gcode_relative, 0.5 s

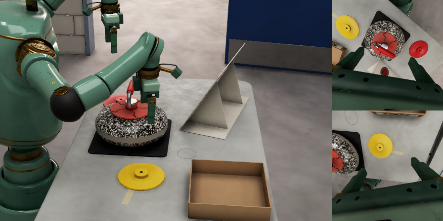R 390 -406 304, -1 10 -99, -6 -99 -10, 110. L 348 -31 390, 0 0 -100, 0 100 0, 110. Base. Camera 74 -1718 990, 25 86 -46, 96 -27 1

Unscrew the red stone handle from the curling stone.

T1 G91 G1 X26.9 Y18.9 Z-1.3 A-4.7 B-0.9 C2.4 S110.0
